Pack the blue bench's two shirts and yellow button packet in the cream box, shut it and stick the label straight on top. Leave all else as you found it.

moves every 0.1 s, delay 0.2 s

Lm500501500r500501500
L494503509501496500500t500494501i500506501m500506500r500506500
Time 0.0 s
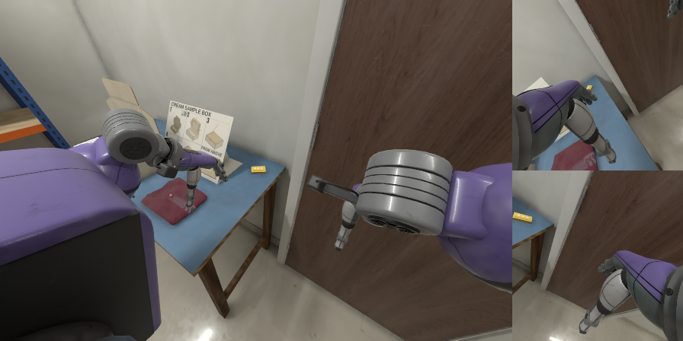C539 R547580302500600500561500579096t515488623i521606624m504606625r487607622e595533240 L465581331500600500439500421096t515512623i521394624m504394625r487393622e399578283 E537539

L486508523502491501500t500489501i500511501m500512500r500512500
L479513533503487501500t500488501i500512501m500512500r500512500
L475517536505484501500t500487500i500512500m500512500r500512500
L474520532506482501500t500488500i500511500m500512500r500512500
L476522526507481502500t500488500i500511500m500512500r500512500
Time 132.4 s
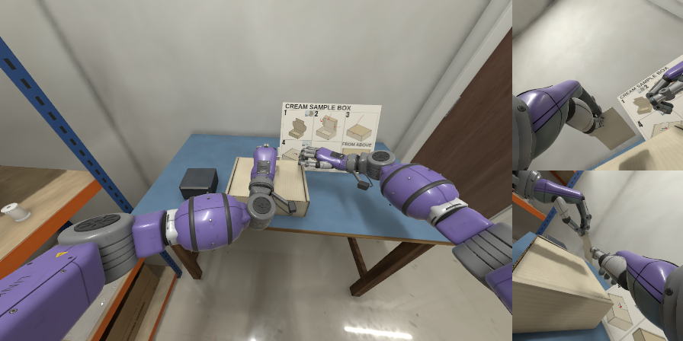C541 R546604369453582532432443545000t564596580i523580605m505584611r487578605e595569274 L509583363510547588495588454000t515458623i521447625m505447625r488453620e432572283 E494541

L500520502496501502500
R499500500 L500520499495500502500
R491502501500498500500 L500519496494500502500
R482505501500497500500 L499519493493500501500e498502498
R474507502500495500500 L498519492492500501500
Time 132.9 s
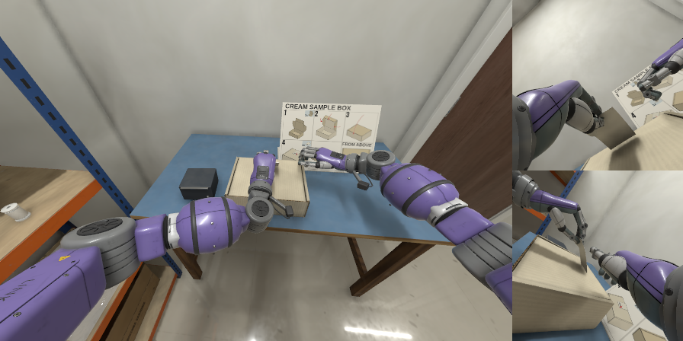C541 R545604369453582532432443545000t564596580i523580605m505584611r487578605e594569274 L508592363509552585491585449000t515458623i521447625m505447625r488453620e433574282 E494541

R471508502500494500500 L499518492491500501500
R474507502500495500500 L500518493490500501500
R480505501500497500500 L499516495490500501500
R489503501500498500500 L499510497
hold
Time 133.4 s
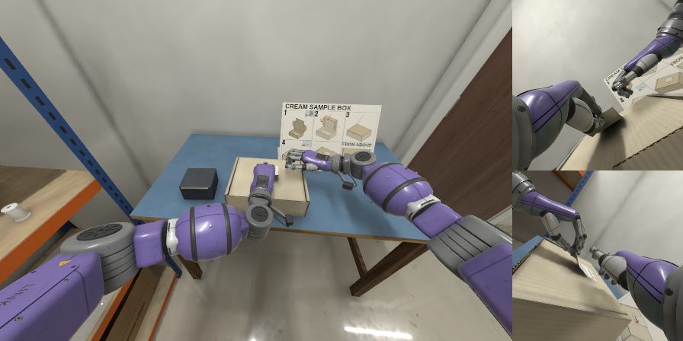C541 R532608370450582528428443539000t564596580i523580605m505584611r487578605e587572279 L508602359508565576489576436000t515458624i521447625m505447625r488453620e432576281 E494541

L500501500499500500500
L500500500
hold
R499501500 Lt502491497i499507497m500504498
R492503502500499500500 Lt501497499i500502499m500501499
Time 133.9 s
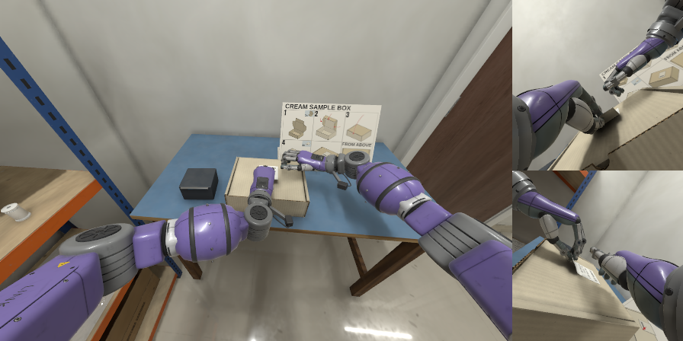C541 R531608371450582527427443538000t564596580i523580605m505584611r487578605e586572280 L508604359508568573489573433000t515458624i521447625m505447625r488452620e431576281 E494541

R484506503500498500500 Lt500501500i500499500m500499500r500499500
R479508504500498500500 L500499501t500501500i500499500m500499500r500498500
R481509504500498500500 Lt500502500i500498500m500498500r500497500
R487510502 L500498501t500503500i500497500m500497500r500497500
R493512501 L500497502t500507500i500494500m500493500r500493500
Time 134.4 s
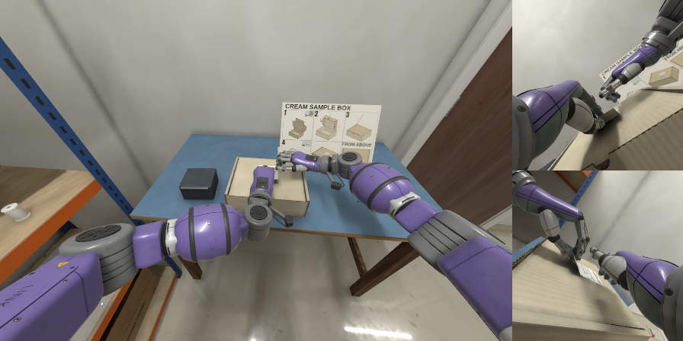C541 R524611372449582526427443536000t564596580i523580605m505584611r487578605e580573283 L508604359508568573489573433000t516460624i521446625m505446625r488451620e431576281 E494541

R497512500 L500496502t499510500i500493500m500492500r500492500
R498511500 L500496502t499510500i500492501r500491501
R498507500t501499500 L500497502t499508500i500492501r500492501
R499506499m500499501 Li500491502
Rt504498500 L500498495i500491502e498498501
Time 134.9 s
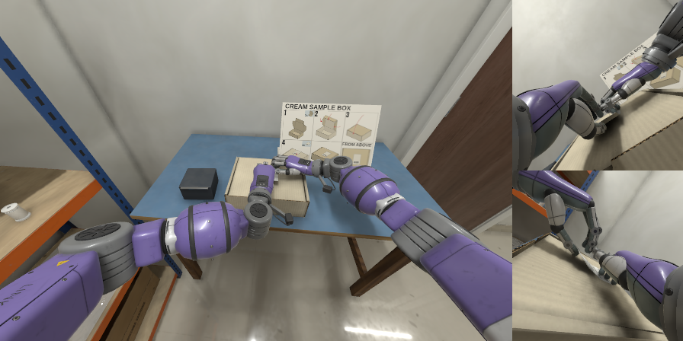C541 R521615373448582526427442536000t560598580i523580605m505585610r487578605e576574284 L508603359508568573489573433014t515469624i521442624m505438625r488442621e431575281 E494541

Rt507496501m500499502r499500501 L499499488i500491502e495499499
R500505499t508495501m500498502 L499500484t499501501i500492502
Rt508495501 L498500483t499500501
Rt503498501m500497501 L492499483t500497500i500501500
Rt499501500m500496501 L483496484t500496500i500505499
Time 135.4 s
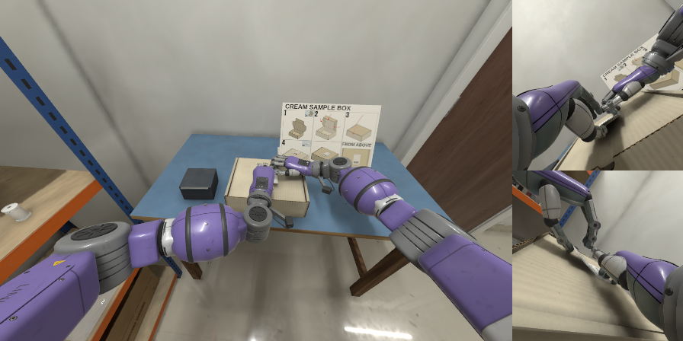C541 R521616373448581526427442535000t565595579i523580605m505586611r486579606e576575285 L508602355508568573489573433024t515474624i521432626m505437625r488436621e429576280 E494541

L469490487e467492492
R498505500m500495501 L456483493t500498500e457484490
R486505501499504499500r501499501 L448480495i500501500e452480485
R473505500499507499500 L448480495i500501500e453480481
R466505497499508499500r501500500 L455483496e461481481
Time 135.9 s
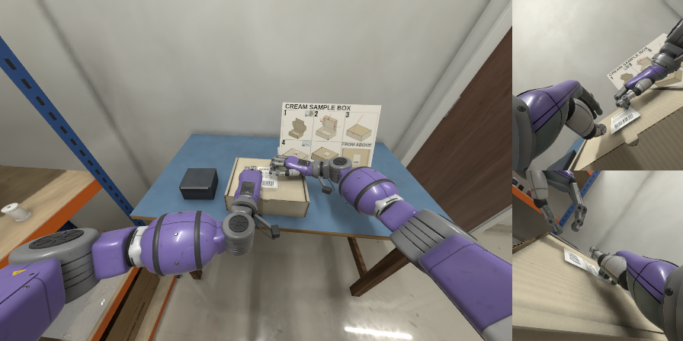C541 R520615373448581527427442536000t565596580i523580605m505584610r486578606e576575284 L492596348508568573489573433018t515470624i521436625m505437625r488436621e410570275 E494541

R468505492499509499500r500500499 L463486497e469483483
R477505480499509499500m500499503 L478492499
R492505470499507499500 L493499500
R511505474499504500500m501498502
R526505484
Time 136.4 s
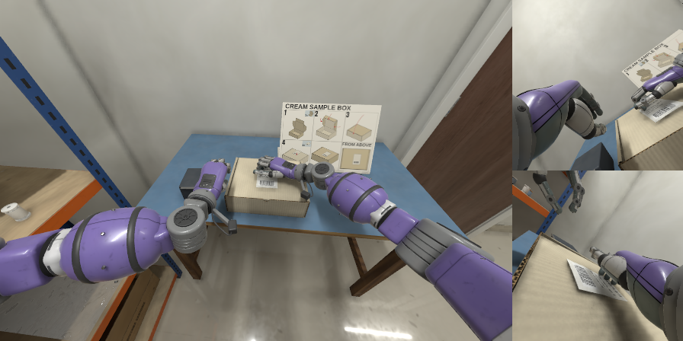C541 R507615368454581535433442547000t565596580i523580605m504585612r487578606e583577278 L474589346508568573489573433018t515470624i521437625m505437625r488436621e397564268 E494541

R532505489
R530505487499501499500m500493499
R518505478499504499500m500492498e523495480
R503505470499506499500e524488484
R490504477499505500500m500492498
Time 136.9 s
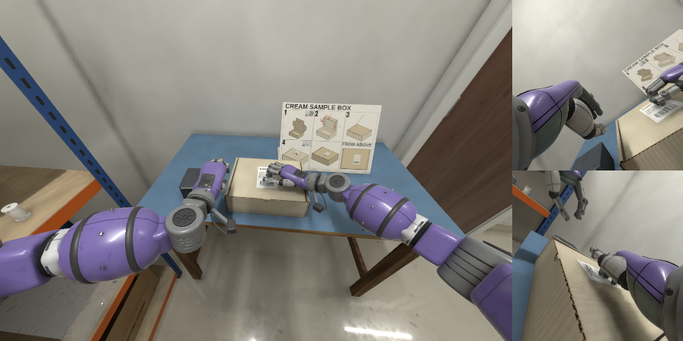C541 R519615360455581537435442549000t565596580i523580605m505587613r487578606e594576268 L474589346508568573489573433018t515470624i521437625m505437625r488436621e397564268 E494541

R484504489
R480503497498501500500
R480504498
R477504499499501499500m500499502
R473504500499502499500m500501503
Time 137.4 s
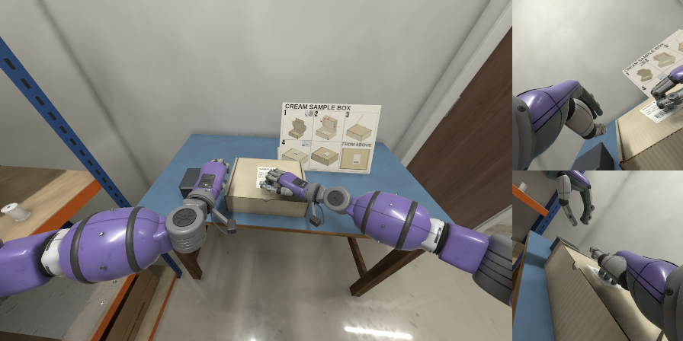C541 R512615353457581540439442554000t565596580i523580605m505580609r487578606e597565274 L474589346508568573489573433018t515470624i521437625m505437625r488436621e397564268 E494541

R482504502
Rm500502503
R499505499m500503503
hold
Rm500503503
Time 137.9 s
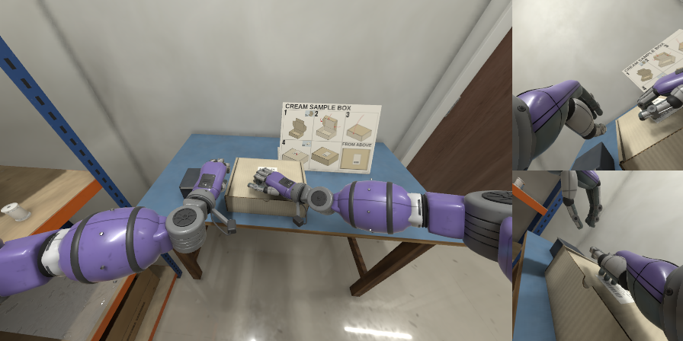C541 R504615354458581541440442555000t565596580i523580605m505581610r487578606e593558283 L474589346508568573489573433018t515470624i521437625m505437625r488436621e397564268 E494541

Rm500502503
L499500501
L499500502
hold
hold
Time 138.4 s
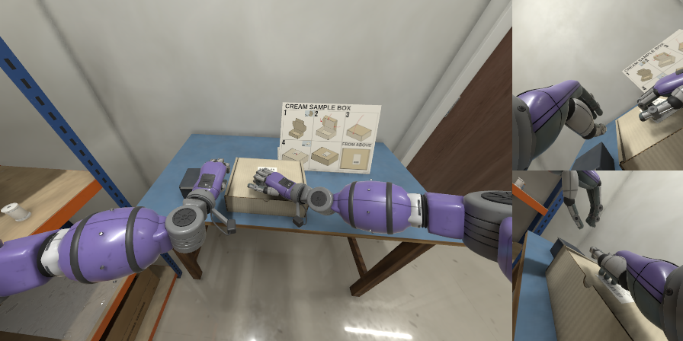C541 R504616353458581541440442555000t565596580i523580605m505585611r487578606e593558283 L474589346508568573489573433018t515470624i521437625m505437625r488436621e397564268 E494541

Rm501500502
hold
R501498499 L500499500t500505500i500495500m499495500r500495500
R506485497499502500500 L500497500t500511500i500489500m499489500r500490500
R515475494499503500500 L500495500t500515500i500485500m500486500r500486500
R527473490499504500500m499499498e523469489 L500494500t500512500i500488500m500488500r500488500
R536477486500505500500e527475480 L500494500
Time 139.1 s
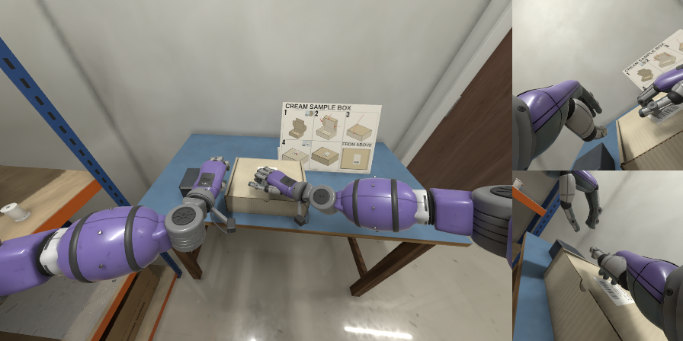C541 R507610352459582541441442557000t565596580i523580605m506585613r487578606e597552282 L474588346508568573489573433038t515479625i521426626m504427625r488427621e397563268 E494541

R543482484500506500500e531481470 L500494500
R546487483499505500500e531486464 L500494500
R547488483499505500500 L500494500
R546489483500505500500 L500495500
R546489483500505500500
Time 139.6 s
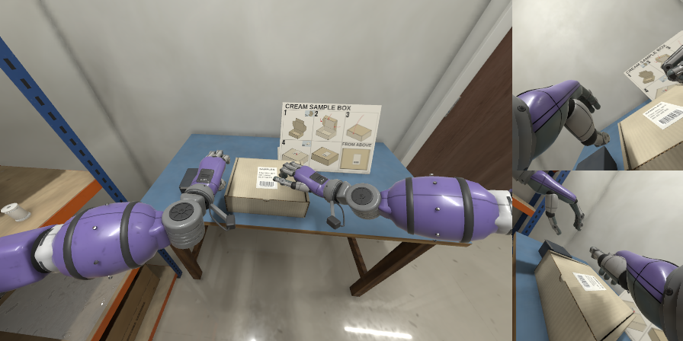C541 R527602345463582544447442562000t565596580i523580605m505584611r487578606e609543270 L474585347508568573489573433051t515486624i521420625m504420625r488420621e396562268 E494541

R543489485500505500500
R538490487500504500500
R528493490500503500500
R513497495
hold
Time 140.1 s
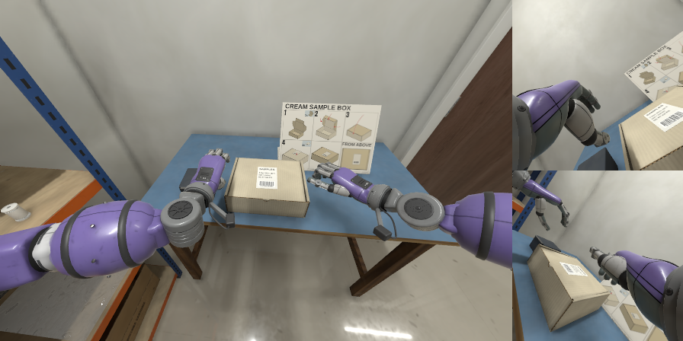C541 R550595336467581548453442566000t565596580i523580605m505584611r487578606e620538246 L474584347508568573489573433051t515486624i521420625m504420625r488420621e396561268 E494541

hold
hold
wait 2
L501500499
hold
hold
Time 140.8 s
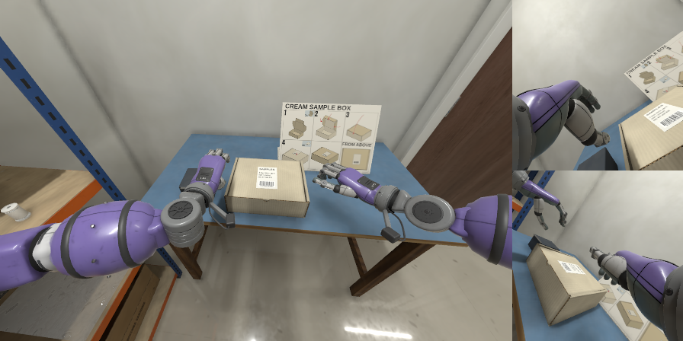C541 R551595336467582548453442566000t565596580i523580605m505584611r487578606e620537245 L474584346508568573489573433051t515486624i521420625m504420625r488420621e396561268 E494541

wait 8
R501500500
hold
hold
hold
hold
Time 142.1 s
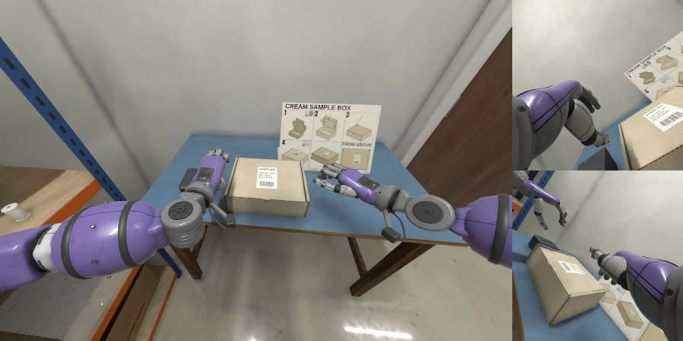C541 R551595336467582548453442566000t565596580i523580605m505584611r487578606e620537245 L474584346508568573489573433051t515486624i521420625m504420625r488420621e396561268 E494541

hold
hold
hold
hold
hold
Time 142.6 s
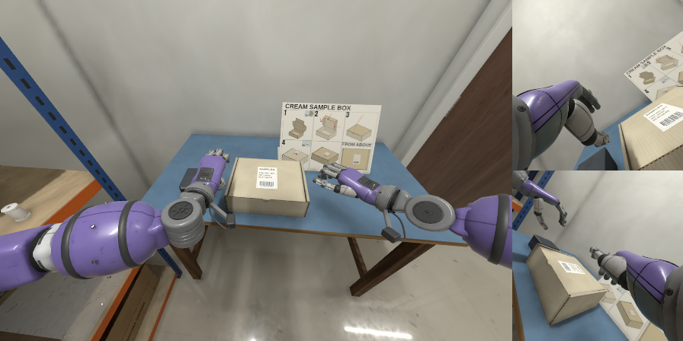C541 R551595336467582548453442566000t565596580i523580605m505584611r487578606e620537245 L474584346508568573489573433051t515486624i521420625m504420625r488420621e396561268 E494541

done
